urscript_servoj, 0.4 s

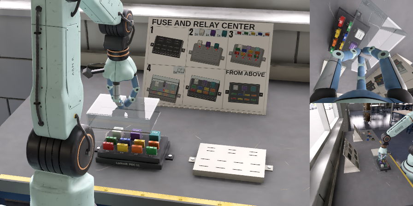R joints -2 -7 127 1 46 -6, 324 12 143, 5 1 -100, 99 12 6, 7, tips 0 -10 145, 10 6 146, -11 6 146. Torso joints 172. Base. Camera -871 -538 844, 82 31 -47, 34 -94 -3
servoj([-0.0273, -0.1302, 2.2159, 0.0105, 0.8103, -0.1046])
rq_move(242)
set_thumb([0.000, -0.010, 0.145])
set_index([0.010, 0.006, 0.146])
set_middle([-0.011, 0.006, 0.146])
set_torso([0.172])
set_base([0.000, 0.000, 0.0000])

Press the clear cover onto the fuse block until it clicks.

servoj([0.1214, -0.2332, 2.3547, 0.0562, 0.7738, -0.2781])
rq_move(220)
set_thumb([0.000, 0.011, 0.132])
set_index([-0.020, -0.010, 0.122])
set_middle([0.019, -0.009, 0.123])
